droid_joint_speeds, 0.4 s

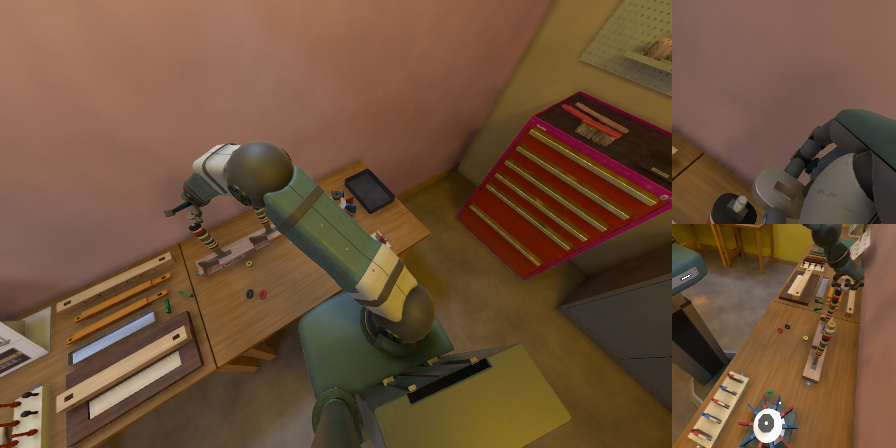R joints -38 49 83 8 25, 594 452 312, -9 26 -96, 95 31 0, 16, tips 17 25 106, 18 68 108, 6 44 66. Torso joints 780. Base. Camera 6 151 978, 50 -18 -84, -33 -94 0

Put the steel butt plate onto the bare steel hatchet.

[-0.01, 0.00, 0.01, -0.02, 0.01, 0.86, 0.000, 0.000, 0.000, 0.000, 0.000, 0.000, 0.000, 0.000, 0.000, 0.000, 0.000, 0.000, 0.000]
